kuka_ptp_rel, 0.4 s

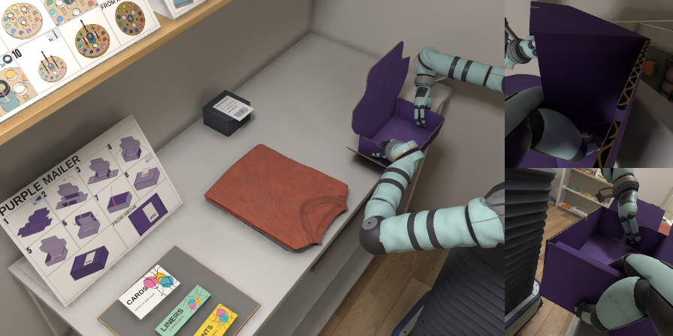R joints 57 40 -36 49 148 -128 -28, 488 -246 24, -42 3 -90, -9 99 8, 5, tips 14 37 102, 18 54 105, 4 55 104. L joints 51 33 -61 107 31 -61 8, 511 2 33, 69 12 -71, -18 98 -1, 0, tips 13 -34 104, 18 -43 105, 4 -44 105. Torso joints 240. Base. Camera -24 1058 1140, 49 -48 -72, -70 -71 0

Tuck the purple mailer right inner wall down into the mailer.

R: PTP_REL {A1 -0.12, A2 0.07, A3 -0.02, A4 0.44, A5 -0.07, A6 0.24, A7 0.11}
R: GRIP(8.0)
R: SET_thumb({thumb_x -0.8, thumb_y -8.4, thumb_z 2.8})
R: SET_index({index_x 0.9, index_y 7.6, index_z 2.2})
R: SET_middle({middle_x 0.0, middle_y 4.1, middle_z 0.3})
L: PTP_REL {A1 0.00, A2 0.05, A3 0.03, A4 0.14, A5 0.02, A6 -0.11, A7 0.04}
L: GRIP(0.3)
